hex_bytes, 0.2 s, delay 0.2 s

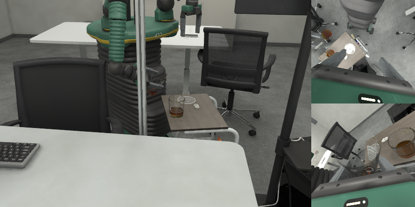R 13 558 1399, 72 43 54, 29 53 -80, 81. L 189 364 1607, 0 100 0, 74 0 68, 110. Base. Camera 1390, 0 44 90, 100 0 0

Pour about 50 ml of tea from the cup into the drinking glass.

81F94463072B80B6C34A580080080080080080000A800800800
